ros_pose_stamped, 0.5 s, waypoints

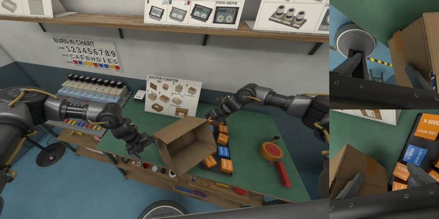R 563 -311 156, 13 41 -90, 22 -90 -37, 109. L 400 51 155, -15 -42 -89, 21 -90 39, 110. Base. Head -5 47. Camera 130 -8 759, 68 -6 -73, -9 -100 0
right_pose: {position: {x: 0.5627, y: -0.3107, z: 0.1558}, orientation: {x: -0.971, y: -0.094, z: -0.088, w: 0.200}}
right_gripper: {position: 0.1093}
left_pose: {position: {x: 0.3999, y: 0.0507, z: 0.1549}, orientation: {x: 0.969, y: 0.090, z: -0.097, w: 0.208}}
left_gripper: {position: 0.1095}
base: {forward: 0.0000, left: 0.0000, turn_left: 0.000}
head: {pan: -0.087, tilt: 0.813}

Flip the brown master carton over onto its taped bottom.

right_pose: {position: {x: 0.5751, y: -0.3026, z: 0.1432}, orientation: {x: -0.967, y: -0.096, z: -0.105, w: 0.210}}
right_gripper: {position: 0.1097}
left_pose: {position: {x: 0.4131, y: 0.0559, z: 0.1430}, orientation: {x: 0.971, y: 0.089, z: -0.090, w: 0.204}}
left_gripper: {position: 0.1100}
head: {pan: -0.089, tilt: 0.814}
